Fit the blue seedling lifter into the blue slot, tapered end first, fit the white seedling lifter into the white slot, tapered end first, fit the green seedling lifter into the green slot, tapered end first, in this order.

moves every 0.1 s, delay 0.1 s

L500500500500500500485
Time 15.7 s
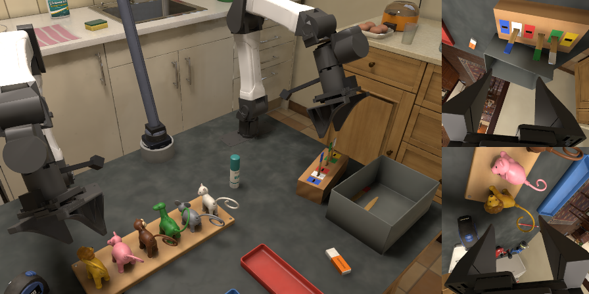C534 R436634367532584456593462495075 L566623442530583453568516571075

L495500500501499498500
L486501499502496494461
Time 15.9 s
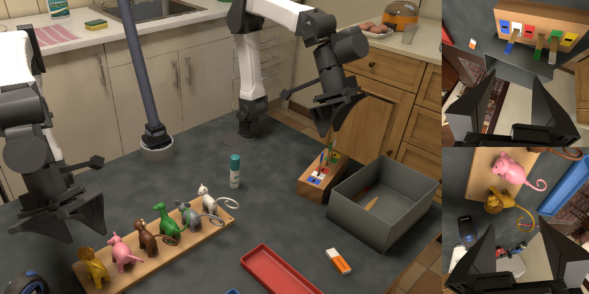C534 R436634367532584456593462495075 L566623442530583453568515571060

L475503500501492487500
L466506503498489480486
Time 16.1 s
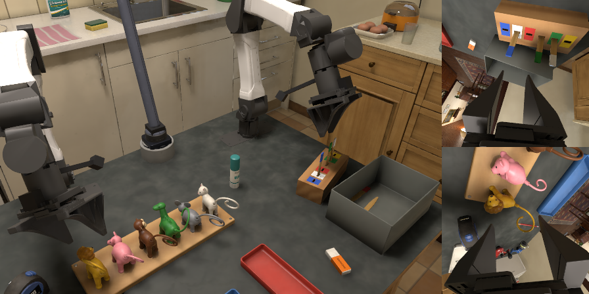C534 R436634367532584456593462495075 L563624442535583456567511573028

L468513505495489479500
L476521505493491483500
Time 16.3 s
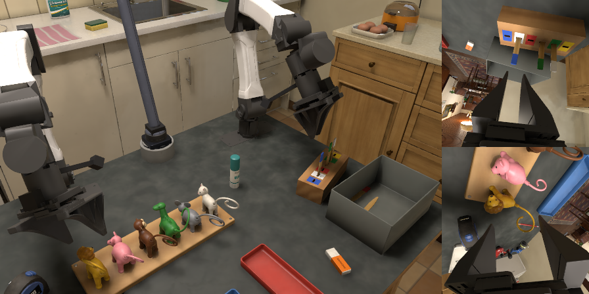C534 R436634367532584456593462495075 L556625442548577458563503578024

L485523504494493489500
L492521503495496493500
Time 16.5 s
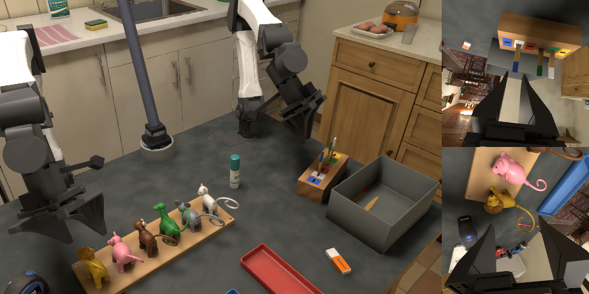C534 R436634367532584456593462495075 L552629443558570458559500581024

L497514501
L499507500
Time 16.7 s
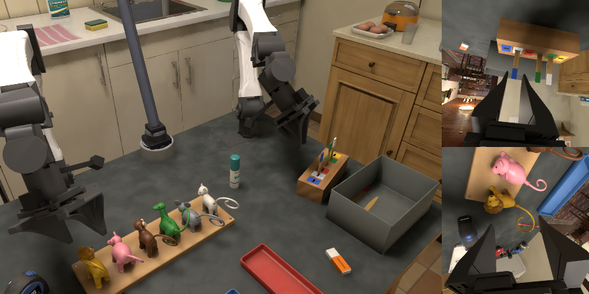C534 R436634367532584456593462495075 L551633444561567457557500582024

hold
hold
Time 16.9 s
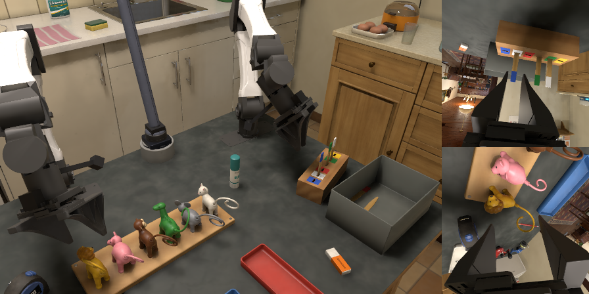C534 R436634367532584456593462495075 L550634444561566457557500582024

L502500499
L509505495
L516510489498499499500
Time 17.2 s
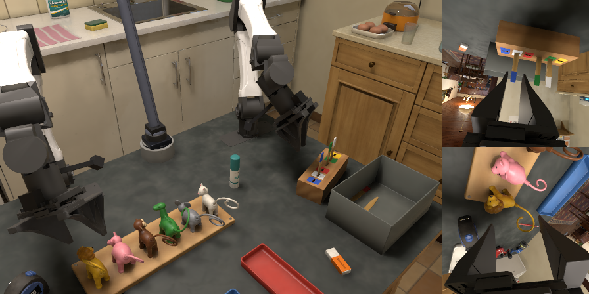C534 R436634367532584456593462495075 L551634444562566457557500582024

L520513486
L520513486498500499500
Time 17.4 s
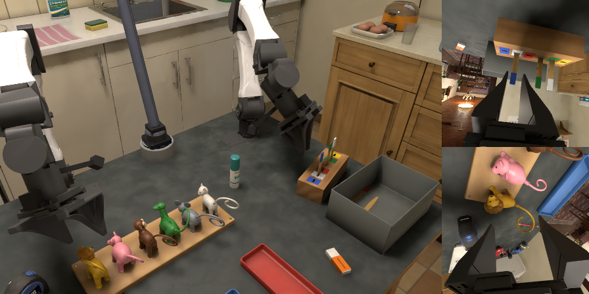C534 R436634367532584456593462495075 L554636442563565457556500583024

L518515487
L516515489
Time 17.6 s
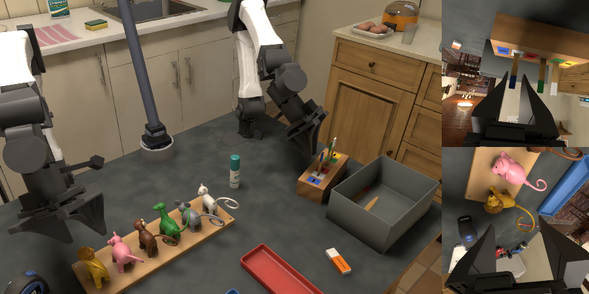C534 R436634367532584456593462495075 L558639439563564457556501583024

L512513491
L508510493
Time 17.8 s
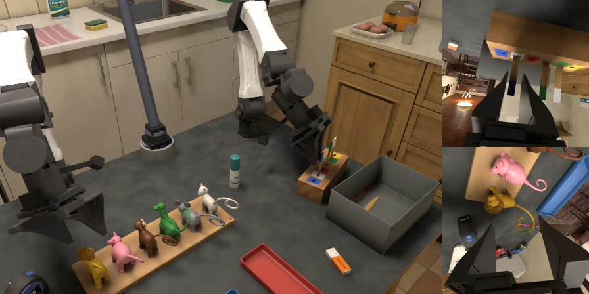C534 R436634367532584456593462495075 L561642438563564456556501583024

L505507496
L503504497
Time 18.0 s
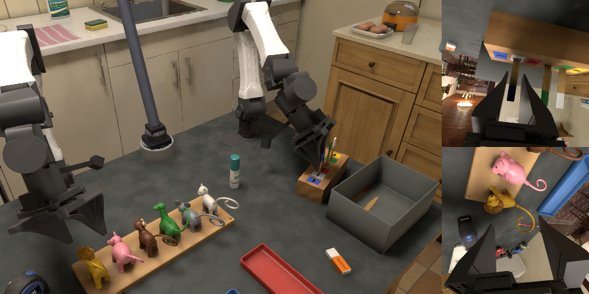C534 R436634367532584456593462495075 L562643437563564456556501583024

hold
hold
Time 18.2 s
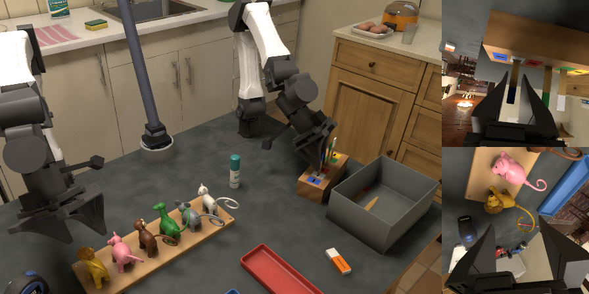C534 R436634367532584456593462495075 L563644436563564456556501583024

hold
L500501499500500500492
hold
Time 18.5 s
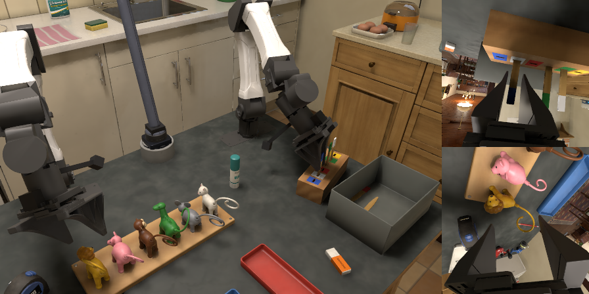C534 R436634367532584456593462495075 L563644436563564457556501583024

L501500499500500500492
hold
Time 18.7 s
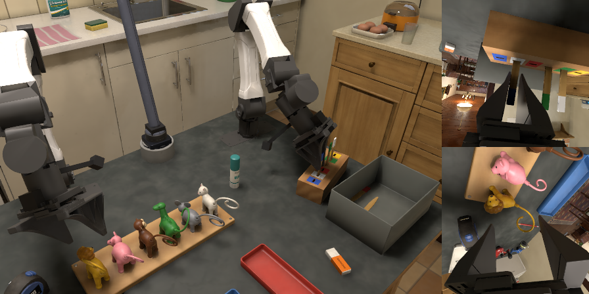C534 R436634367532584456593462495075 L563644436563565457556501583016

L500499499499500499495
hold
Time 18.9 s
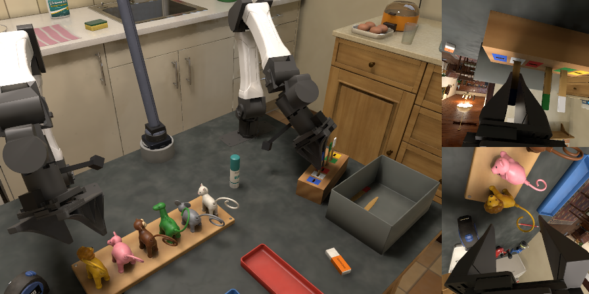C534 R436634367532584456593462495075 L563644436563565457556501583012

L501498500
L501494500
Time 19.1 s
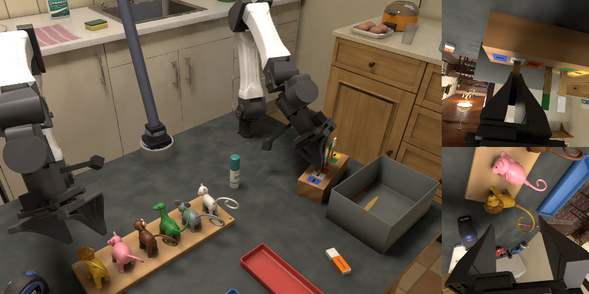C534 R436634367532584456593462495075 L562644436563564456556501583011

L500488500500499500500
L500481500
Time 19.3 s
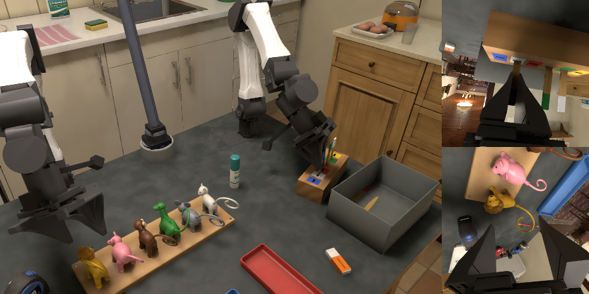C534 R436634367532584456593462495075 L562644436563564456556501583011

L500476501
L500472502
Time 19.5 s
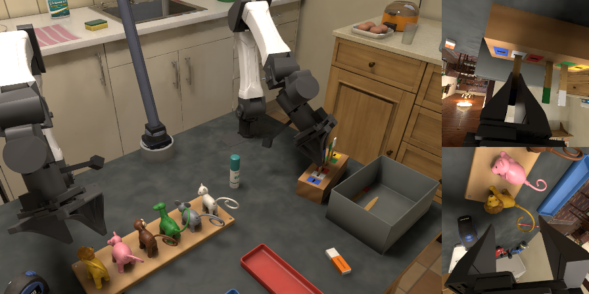C534 R436634367532584456593462495075 L562641436563564456556501583011

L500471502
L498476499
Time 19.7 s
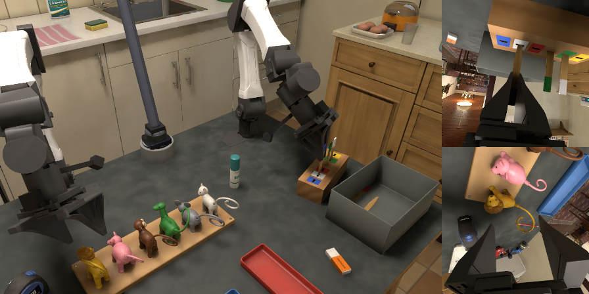C534 R436634367532584456593462495075 L562636436563564456556501583011

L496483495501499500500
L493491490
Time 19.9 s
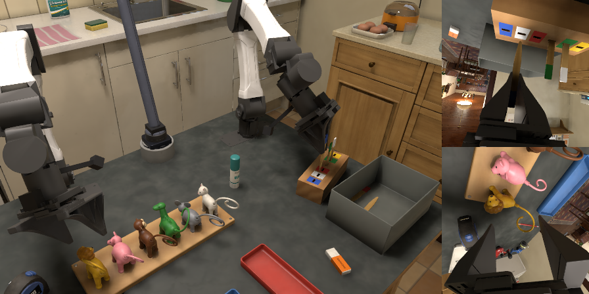C534 R436634367532584456593462495075 L562631436563564456556501583011

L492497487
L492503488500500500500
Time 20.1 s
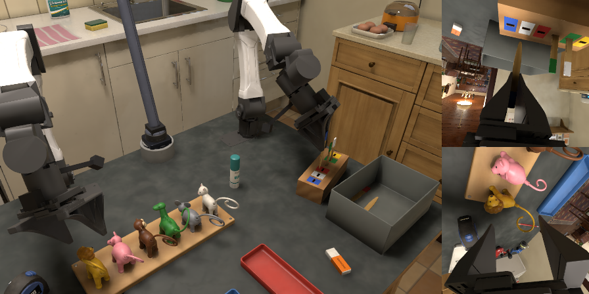C534 R436634367532584456593462495075 L561629434563564457556501583011

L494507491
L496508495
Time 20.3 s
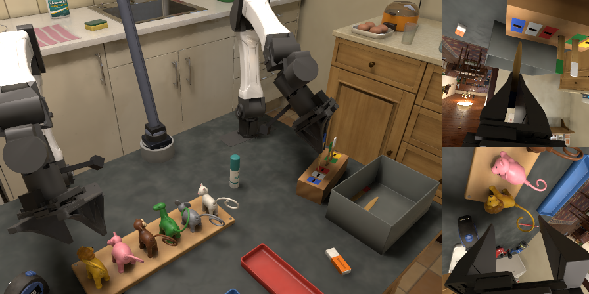C534 R436634367532584456593462495075 L559629432563564457556501583011

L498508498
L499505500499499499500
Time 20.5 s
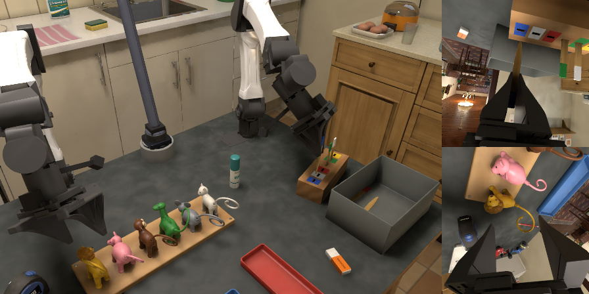C534 R436634367532584456593462495075 L558630431563565457556501583011

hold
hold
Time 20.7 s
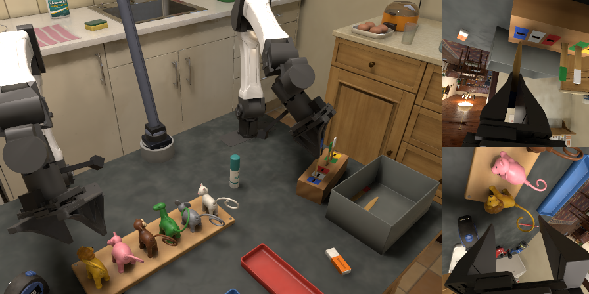C534 R436634367532584456593462495075 L558632431563564457556500583011

hold
L500503498
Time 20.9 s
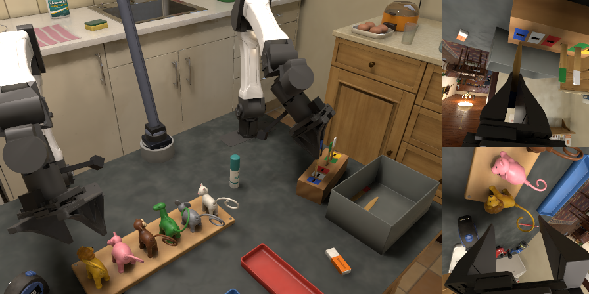C534 R436634367532584456593462495075 L558632431563564457556500583011

L500507498
L500508498
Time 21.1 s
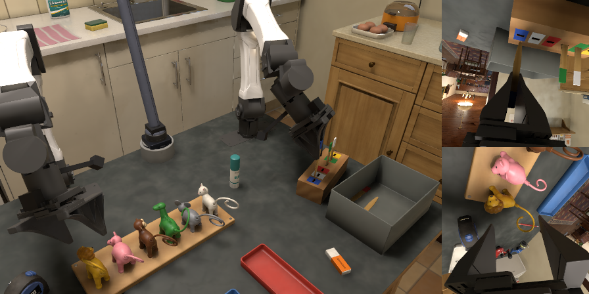C534 R436634367532584456593462495075 L558633431563564457556500583011

L500506499
L500505499
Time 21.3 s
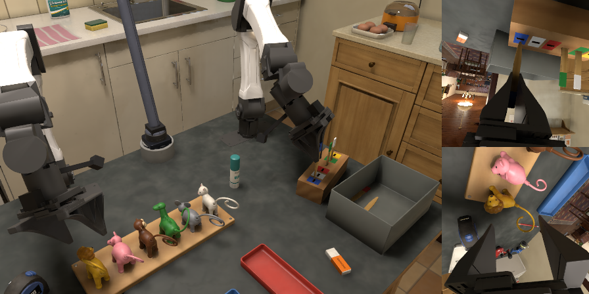C534 R436634367532584456593462495075 L558634430563564457556501583011

L501505499
L501505499
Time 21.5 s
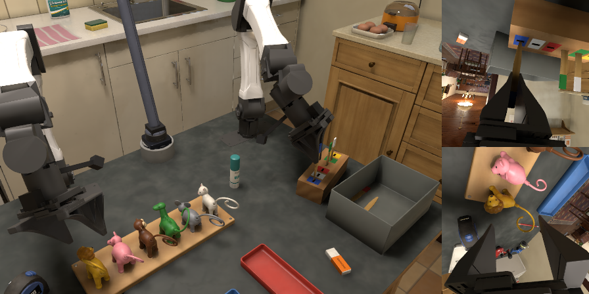C534 R436634367532584456593462495075 L558635430564564457556501583011

L501505499
hold
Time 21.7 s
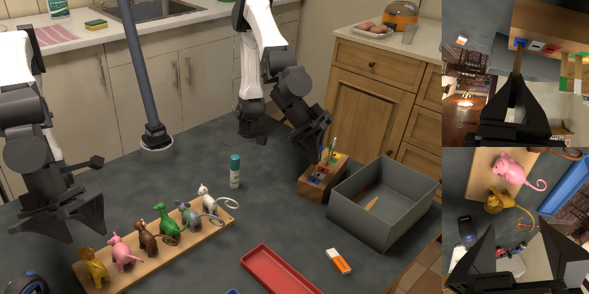C534 R436634367532584456593462495075 L558636430564564457556501583011

L500502499500500500500
hold
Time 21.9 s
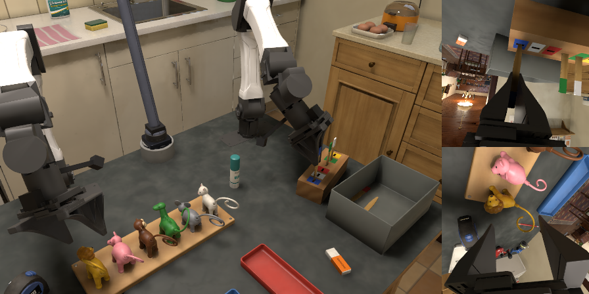C534 R436634367532584456593462495075 L558637430564564457556501583011

hold
L500505499
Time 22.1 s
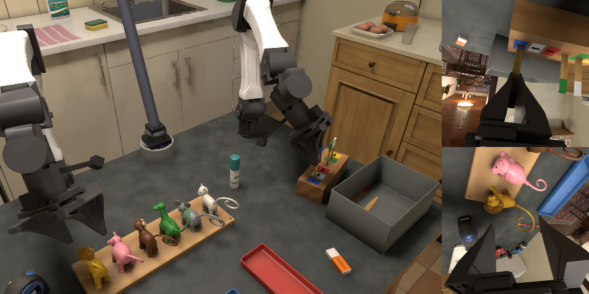C534 R436634367532584456593462495075 L558637430564564457556500583011

L500511500500501499500
L500515501
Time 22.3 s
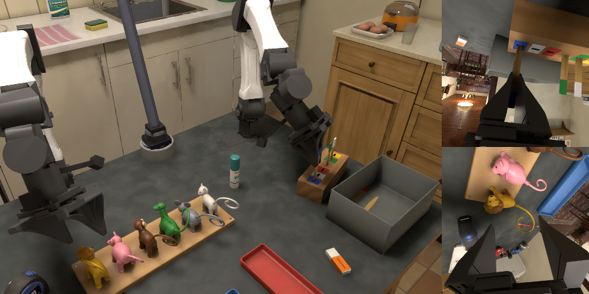C534 R436634367532584456593462495075 L558638430564564457556500583011

L501516500
L500515500500500500500
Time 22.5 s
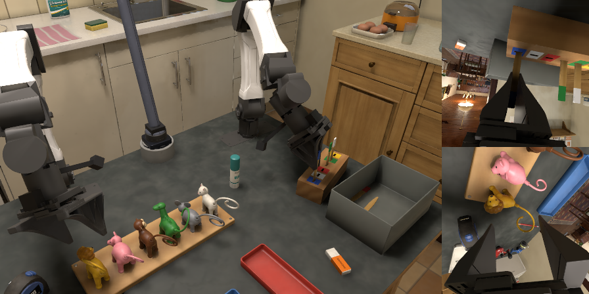C534 R436634367532584456593462495075 L558641431564564457556500583011

L500513499
L500509499
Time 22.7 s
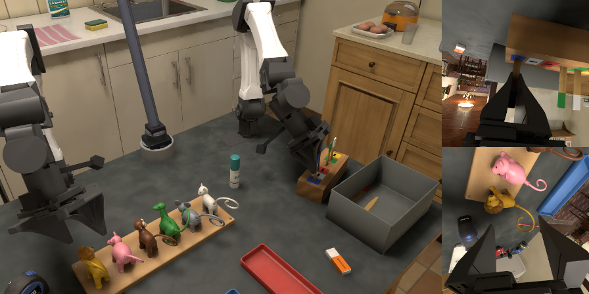C534 R436634367532584456593462495075 L558643431564564457556500583011

L500506499
hold
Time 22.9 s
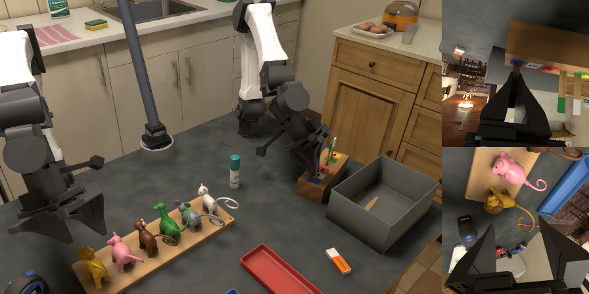C534 R436634367532584456593462495075 L558645430564564457556500583011

hold
hold
L500501500500500500511
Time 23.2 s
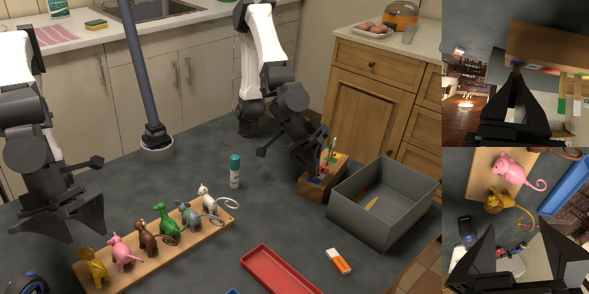C534 R436634367532584456593462495075 L558645430564564457556500583011

hold
hold
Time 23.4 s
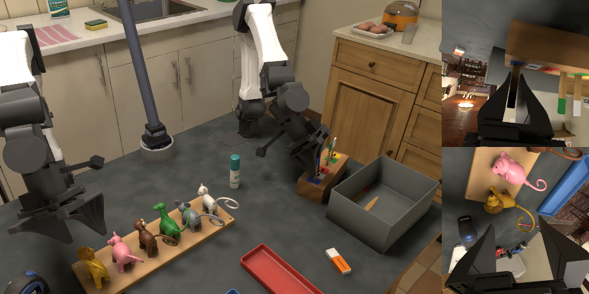C534 R436634367532584456593462495075 L558645430564564457556500583022

hold
L498499501
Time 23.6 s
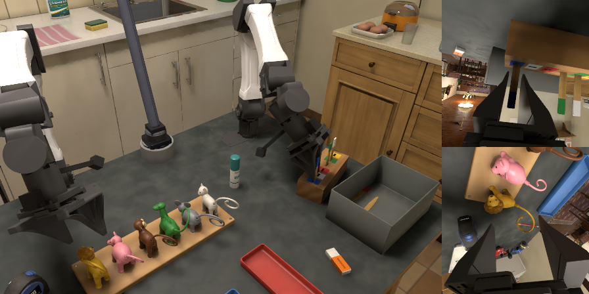C534 R436634367532584456593462495075 L558645430564564457556500583022

L496494503
L492489507
